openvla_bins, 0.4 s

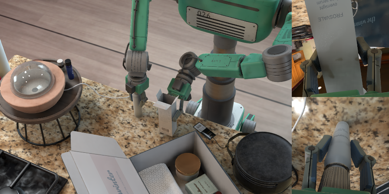R -32 13 1742, -1 63 78, 75 52 -41, 33. L 75 65 1645, -44 86 -25, 87 34 -35, 52. Camera 1386, -3 -67 -74

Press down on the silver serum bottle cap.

128 128 128 128 128 128 153 128 128 128 128 128 128 108
